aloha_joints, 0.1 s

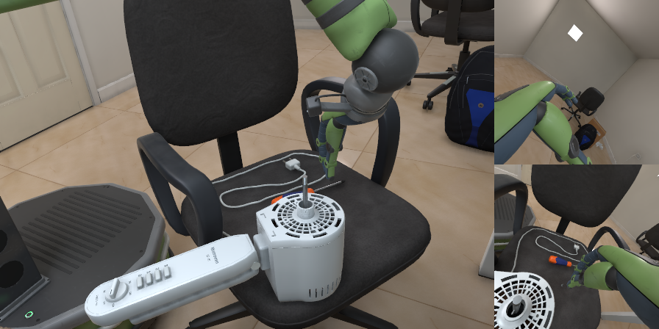R joints 95 70 11 56 19 60 -146, 131 -797 602, -1 -1 -100, 78 63 -2, 14, tips 26 55 145, 23 74 145, 6 95 143. L joints -20 51 1 139 -4 -83 56, 533 -87 1014, 38 -88 -27, -92 -36 -12, 118, tips 15 27 141, 23 -110 144, 6 -110 144. Torso joints 525. Camera -432 -980 987, 72 47 -52, 50 -86 -10
[-0.354, 0.898, 0.010, 2.426, -0.077, -1.444, 0.969, 1.00, 0.015, 0.027, 0.141, 0.023, -0.110, 0.144, 0.006, -0.110, 0.144, 1.660, 1.229, 0.193, 0.981, 0.340, 1.047, -2.545, 0.12, 0.026, 0.055, 0.145, 0.023, 0.074, 0.145, 0.006, 0.095, 0.143, 0.525]

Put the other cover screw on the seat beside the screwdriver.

[-0.355, 0.897, 0.010, 2.426, -0.076, -1.444, 0.969, 1.00, 0.015, 0.027, 0.141, 0.023, -0.110, 0.144, 0.006, -0.110, 0.144, 1.617, 1.269, 0.223, 1.064, 0.400, 0.860, -2.486, 0.09, 0.025, 0.058, 0.144, 0.023, 0.071, 0.144, 0.006, 0.095, 0.144, 0.525]
